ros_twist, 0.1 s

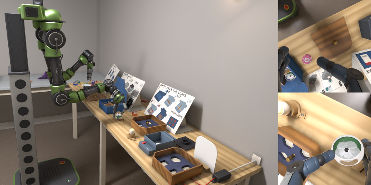R 508 -341 104, 15 -27 -95, -48 82 -31, 48, tips 0 9 134, 12 75 146, -12 75 146. L 479 295 251, 9 15 -98, 50 85 18, 53, tips 0 -5 137, 12 -75 145, -12 -76 145. Base. Camera -154 -1625 714, 50 82 -29, 86 -51 6

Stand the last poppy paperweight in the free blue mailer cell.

right_twist: {linear: {x: 0.046, y: 0.228, z: 0.028}, angular: {x: -0.13, y: 0.00, z: 0.09}}
right_gripper: {position: 0.034}
right_thumb: {thumb_x: 0.000, thumb_y: 0.000, thumb_z: 0.000}
right_index: {index_x: 0.000, index_y: 0.000, index_z: 0.000}
right_middle: {middle_x: 0.000, middle_y: 0.000, middle_z: 0.000}
left_twist: {linear: {x: 0.000, y: 0.000, z: 0.000}, angular: {x: 0.00, y: 0.00, z: 0.00}}
left_gripper: {position: 0.053}
left_thumb: {thumb_x: 0.000, thumb_y: 0.000, thumb_z: 0.000}
left_index: {index_x: 0.000, index_y: 0.000, index_z: 0.000}
left_middle: {middle_x: 0.000, middle_y: 0.000, middle_z: 0.000}
cmd_vel: {linear: {x: 0.000, y: 0.000}, angular: {z: 0.00}}
